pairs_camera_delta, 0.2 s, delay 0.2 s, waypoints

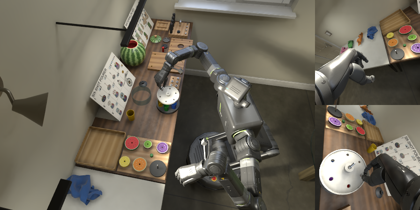R 32 -127 1466, 3 55 84, -75 57 -35, 5, tips 18 32 124, 18 58 126, 7 45 62, -10 43 56, -22 42 51. L 130 332 970, 3 55 83, 99 -12 5, 33, tips 15 -13 125, 15 -80 126, 6 -43 74, -10 -41 66, -22 -39 59. Base. Camera 1314, -3 -55 -83

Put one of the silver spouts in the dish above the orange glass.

R: position x=-2 y=-1 z=+3 rotation rx=+0.4 ry=-3.3 rz=+2.2 grip=-5 thumb thumb_x=+3 thumb_y=+20 thumb_z=-7 index index_x=+1 index_y=-22 index_z=-9 middle middle_x=+0 middle_y=-1 middle_z=+1 ring ring_x=+0 ring_y=-1 ring_z=+0 little little_x=+0 little_y=+0 little_z=+0 | L: position x=+0 y=+0 z=+0 rotation rx=+0.4 ry=+0.2 rz=+0.2 grip=+1 thumb thumb_x=+0 thumb_y=+0 thumb_z=+0 index index_x=+0 index_y=+1 index_z=+0 middle middle_x=+0 middle_y=+0 middle_z=+0 ring ring_x=+0 ring_y=+0 ring_z=-1 little little_x=+0 little_y=+0 little_z=+0 | base forward=+0 left=-1 turn_left=+0.0
